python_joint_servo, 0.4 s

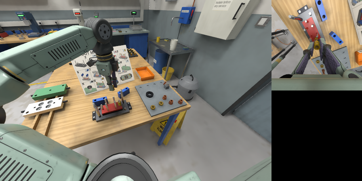R joints -60 116 66 110 57 101 -124, 619 -31 190, 1 -1 -100, 91 -42 1, 17. Torso joints 619. Base. Camera 234 -28 494, 69 -24 -68, -33 -94 0
arm.servo_j([-1.039, 2.024, 1.151, 1.922, 0.995, 1.757, -2.171])
arm.gripper.move(0.017)
torso.move(0.619)
base.move(0.000, 0.000, 0.000)

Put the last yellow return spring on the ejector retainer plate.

arm.servo_j([-1.226, 1.994, 1.157, 1.988, 1.010, 1.738, -2.578])
arm.gripper.move(0.011)
